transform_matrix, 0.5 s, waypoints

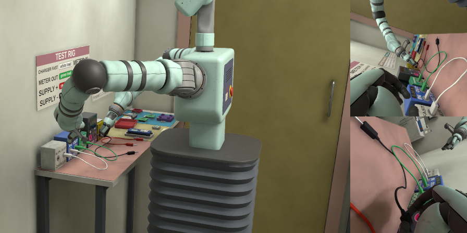R 464 -197 38, 39 8 -92, 0 100 9, 3, tips 14 27 91, 15 48 92, 5 37 53. L 430 155 132, 42 -30 -86, 8 95 -30, 8, tips 15 -25 91, 15 -54 92, 6 -36 62. Base. Camera -278 1605 651, 22 -94 -25, -97 -24 6
right matrix: -0.921 0.003 0.390 0.464 0.038 0.996 0.083 -0.197 -0.388 0.091 -0.917 0.038; gripper: 0.003; thumb: 0.014 0.027 0.091; index: 0.015 0.048 0.092; middle: 0.005 0.037 0.053
left matrix: -0.905 0.078 0.419 0.430 -0.057 0.952 -0.300 0.155 -0.423 -0.295 -0.857 0.132; gripper: 0.008; thumb: 0.015 -0.025 0.091; index: 0.015 -0.054 0.092; middle: 0.006 -0.036 0.062
base: 0.000 0.000 0.000

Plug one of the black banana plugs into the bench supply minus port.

right matrix: -0.921 0.001 0.391 0.469 0.037 0.996 0.083 -0.197 -0.389 0.090 -0.917 0.038; gripper: 0.001; thumb: 0.016 0.036 0.087; index: 0.017 0.039 0.087; middle: 0.005 0.038 0.053
left matrix: -0.904 0.078 0.419 0.430 -0.057 0.952 -0.301 0.154 -0.423 -0.296 -0.857 0.132; thumb: 0.016 -0.024 0.091; index: 0.014 -0.054 0.092; middle: 0.006 -0.037 0.062
